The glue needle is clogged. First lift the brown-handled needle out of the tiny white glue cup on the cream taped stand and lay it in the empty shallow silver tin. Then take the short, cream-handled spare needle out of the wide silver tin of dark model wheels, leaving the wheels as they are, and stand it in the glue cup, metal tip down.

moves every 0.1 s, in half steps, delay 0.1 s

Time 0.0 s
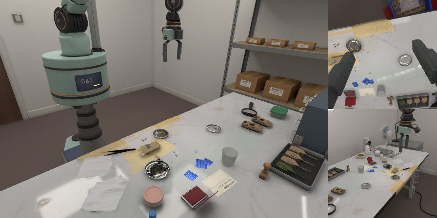C527 R510545473500600500575500566080e436428487

hold
R500502500
R500510500e500510500
R500522500e500524500
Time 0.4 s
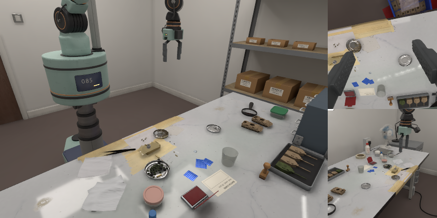C527 R510545473500600500575500566080e436429487

R500536500e499538502
R500548500e500548500
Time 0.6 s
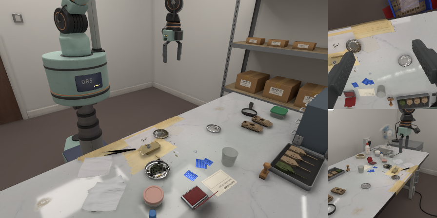C527 R510547473500600500575500566080e436431487

R500558500e503554500
R499562502e504556498
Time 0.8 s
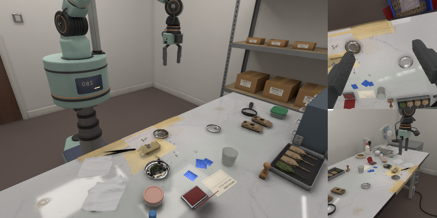C527 R510551473500600500575500566080e436436487

R499560502e503556500
R499556502e500554500
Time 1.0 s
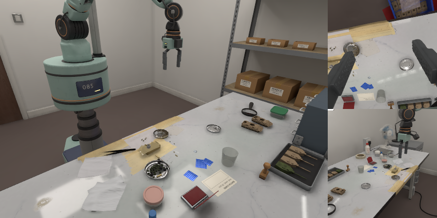C527 R510557473500600500575500566080e436441487

R500554500e500554500
R500550500e498552499
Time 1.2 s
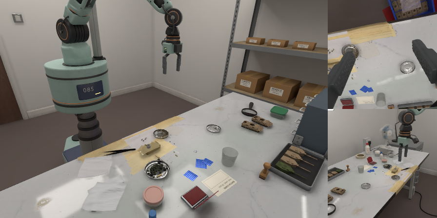C527 R510563473500600500575500566080e436445487

R500552500e500552500
R498550499e500552500
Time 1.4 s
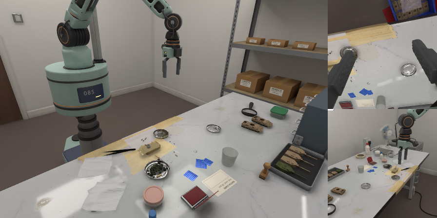C527 R510566473500600500575500566080e436450487

R498552499e500552500
R500550500e500552500
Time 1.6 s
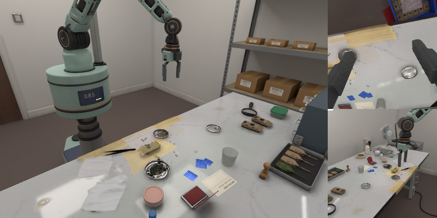C527 R510571473500600500575500566080e437454487

R500548500e497552500
R500552500e500554500
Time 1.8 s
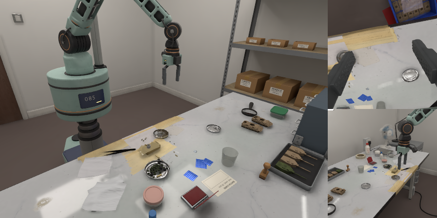C527 R510575473500600500575500566080e436458487

R500554500e500554500
R499554502e500554500
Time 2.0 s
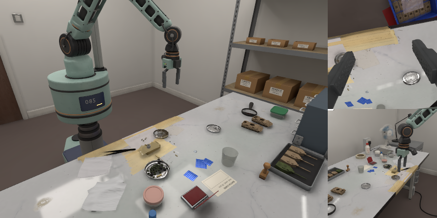C527 R510579473500600500575500566080e436463487

R499554502e500554500
R499552502e500554500
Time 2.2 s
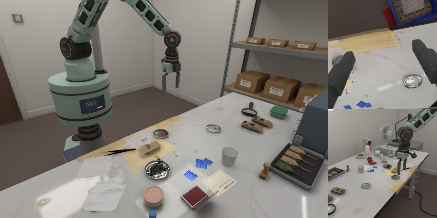C527 R510584473500600500575500566080e436467487

R500550500e500552500
R500550500e500552500
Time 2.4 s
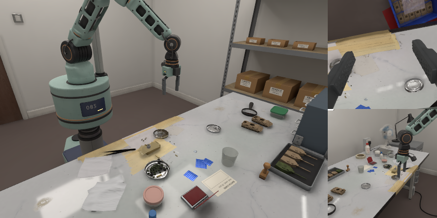C527 R510589473500600500575500566080e436472487

R500546500e497550500
R500540500e493548502
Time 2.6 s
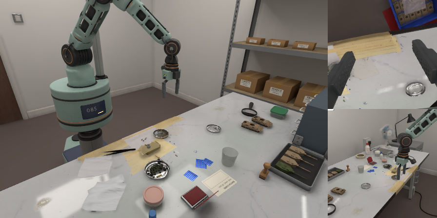C527 R510592473500600500575500566080e436476487

R500528500e493536502
hold
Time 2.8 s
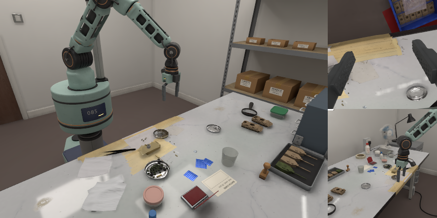C527 R510596473500600500575500566080e436480487

hold
hold
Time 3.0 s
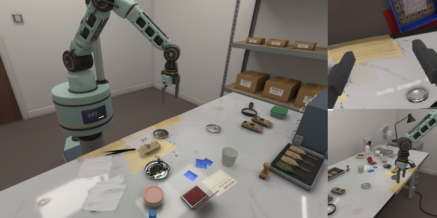C527 R510597473500600500575500566080e436480487

hold
R493504480500512500460
R486504458500526500460
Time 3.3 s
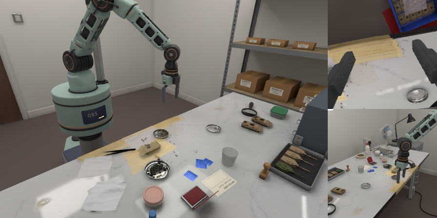C527 R510597473500600500575500566080e436480487

R476508425498546499460
R470508403498560499500
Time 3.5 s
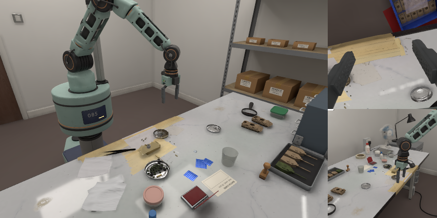C527 R509597468500600500582500557072e435481486

R466510388496570499460
R463510378496574499464
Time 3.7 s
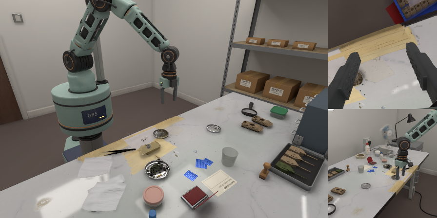C527 R506598461500600499590500545040e434481484

R461512374496576499500
R460510372497576500500
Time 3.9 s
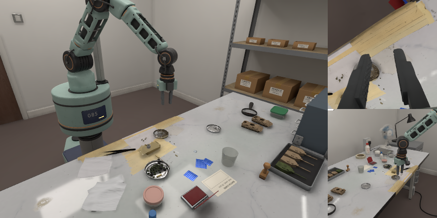C527 R503599451500600498597500524012e434482482

R460512369497576500500
R460512366497576500500
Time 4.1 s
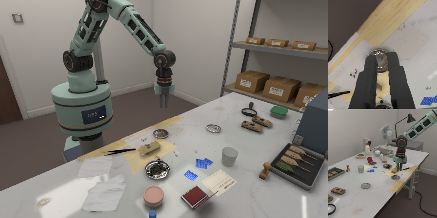C527 R500600440500600498600501502012e435484479

R458512365497578500500
R456512361497578500500
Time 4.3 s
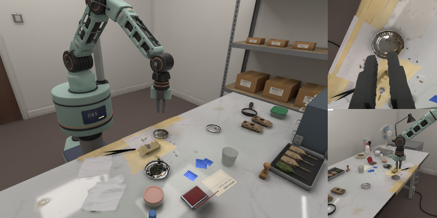C527 R495601426499600497597501475012e435486475

R456512364496574502500
R460514369496570502500
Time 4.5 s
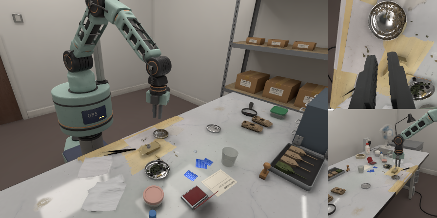C527 R493602418498600497591501459012e436490471

R464522387497556500500
R470530409497540500500
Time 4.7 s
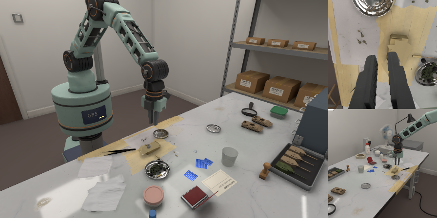C527 R489603407496600497581501441012e437494467

R477532436
R486530458497510500500
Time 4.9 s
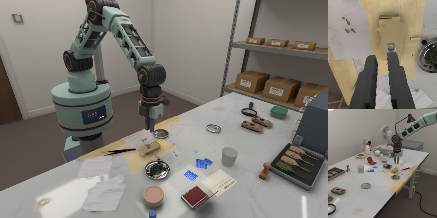C527 R486606398496600497573501432012e437498463

R492520477
hold
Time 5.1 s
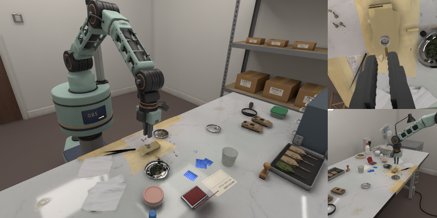C527 R485608396496600496572501431012e438500462

hold
hold
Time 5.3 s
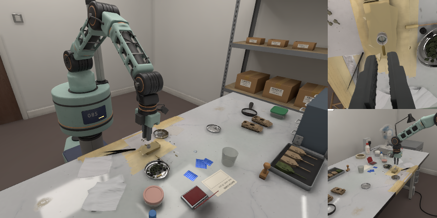C527 R485609395496600496572500431012e438500462

R500512500
R498526499501502498500
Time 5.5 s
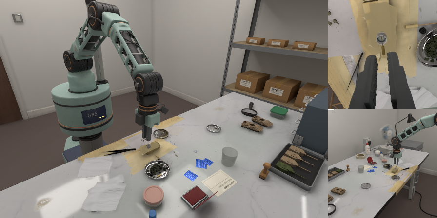C527 R485609395496600496572500431012e438500462

R498534499
R498532499
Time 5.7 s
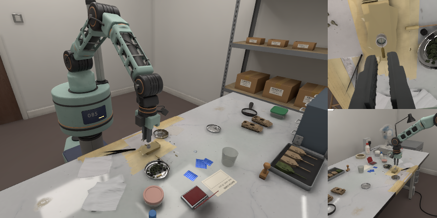C527 R485613395496600496572500430012e438502461

R500528500500502500500
R500524500e500512490
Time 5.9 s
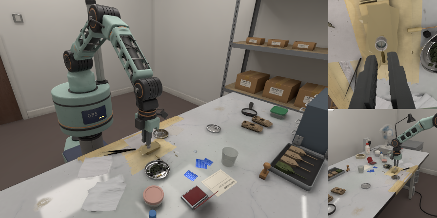C527 R485615395496600496571500430012e439503460

R498516499
hold
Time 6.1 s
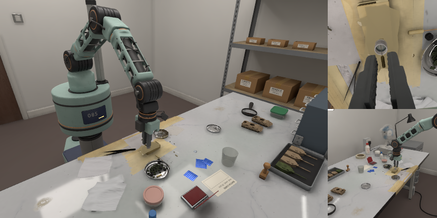C527 R485617395496600496571500430012e439504459

hold
hold
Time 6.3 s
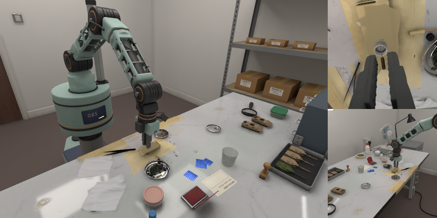C527 R485617395496600496571500430012e439504459

R500500500500500500487
hold
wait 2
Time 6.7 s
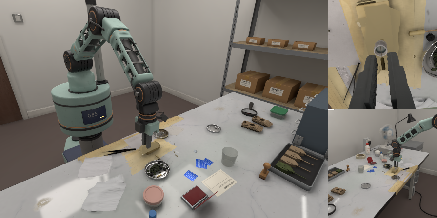C527 R485617395496600496571500430011e439504459

hold
hold
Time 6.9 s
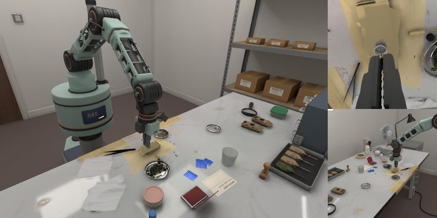C527 R485617395496600496571500430003e439504459

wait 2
R497482498
R495466496
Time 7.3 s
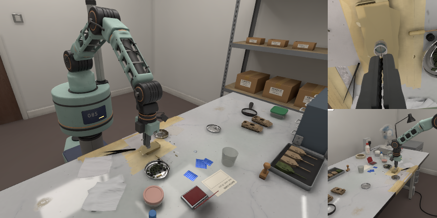C527 R485617395496600496571500430003e439504459

R504454501502500497500
R523456512505500494500
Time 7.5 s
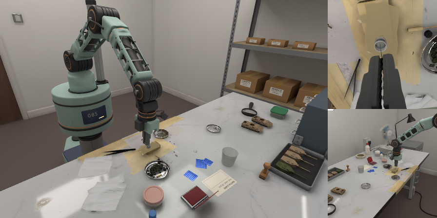C527 R484613395496600496571500430003e437502459

R563468536511502488500
R601482562517504483500
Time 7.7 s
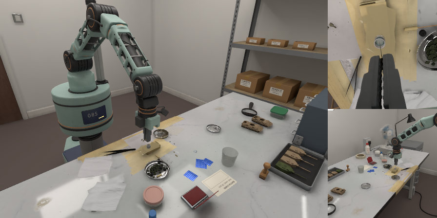C527 R488610396499600499571500429003e437501460

R628490582524506478500
R642494590526506475500
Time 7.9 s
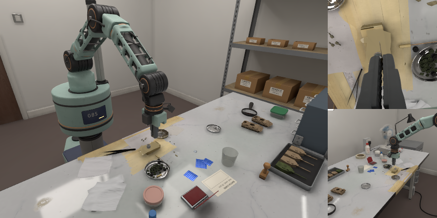C527 R502609404506600507569500428003e439503460

R645492597526506472500
R644496594526506472500
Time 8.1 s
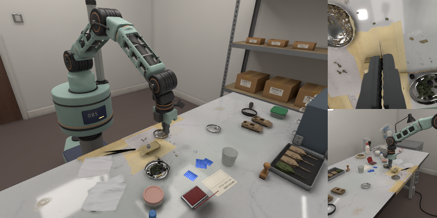C527 R511609410512599512569500427003e442506460

R644502591526506472500
R644508588526506472500
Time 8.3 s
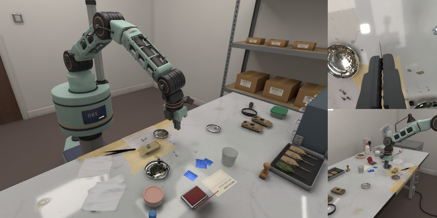C527 R523609418520596518568500426003e445510460

R645510587526506472500
R642510587525506473500
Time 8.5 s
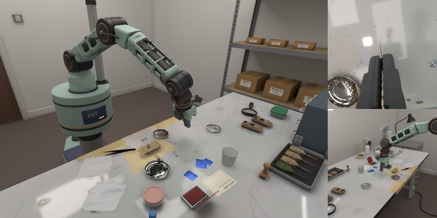C527 R535610424528593525566500425003e448516460

R634514581521506475500
R620520576518504479500
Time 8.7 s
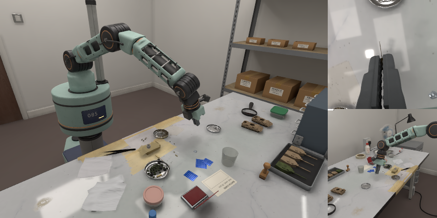C527 R546611431535589530565501424003e452522460

R598526562512504484500
R579532551508502489500
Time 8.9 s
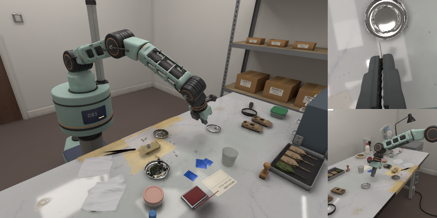C527 R556612437540585534564500423003e455529462

R557532534
R539528524
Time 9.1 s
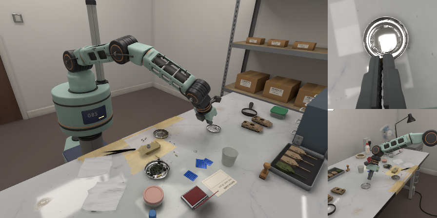C527 R561615440542584535564500423003e458534463

R522518514
R508508506
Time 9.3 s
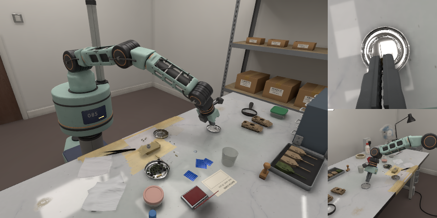C527 R564617442542584535564500423003e460538464

hold
R498498499
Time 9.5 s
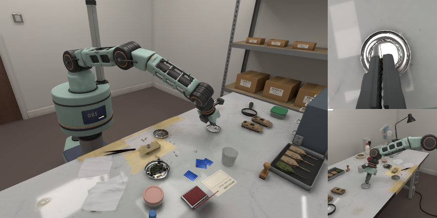C527 R564618442542584535564500423003e460538464

hold
hold
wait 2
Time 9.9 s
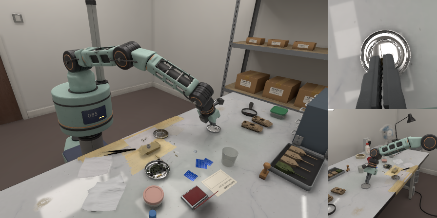C527 R564618442542584535564500423003e460538464

R498498499
hold
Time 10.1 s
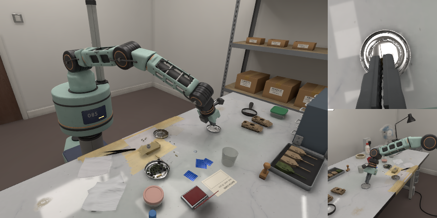C527 R564618442542584535564500423003e460538464

hold
R500512500
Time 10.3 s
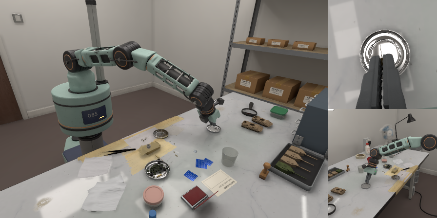C527 R564618442542584535564500423003e460538464

R503524500
R502532501
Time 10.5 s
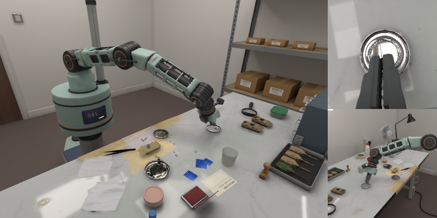C527 R564619442542584535564500423003e460539464

R502530501
hold
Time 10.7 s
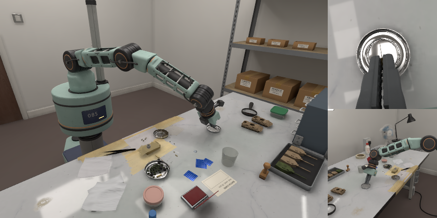C527 R565621441542584535564500423003e461541464

R497508500
hold
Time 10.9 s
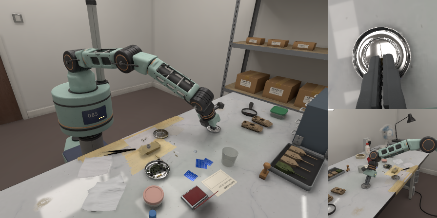C527 R564623441542584535564500423003e461542463

hold
R502500504
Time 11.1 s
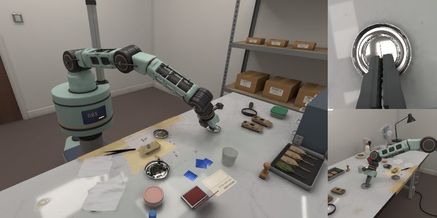C527 R564623441542584534563500423003e460542463

hold
hold
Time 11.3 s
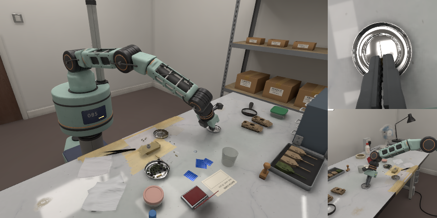C527 R564623441542584535564500423003e460542464

hold
R500498497500500500510
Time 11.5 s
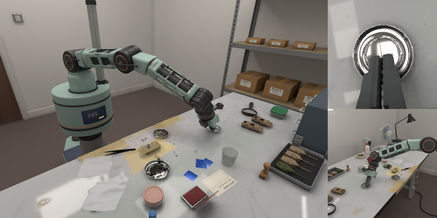C527 R564623442542584535564500423003e461542464

R498498496500500500505
R498496496
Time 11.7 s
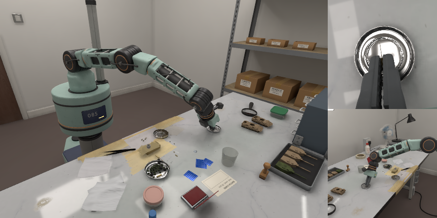C527 R564623442542584535564500423003e461542464

hold
hold
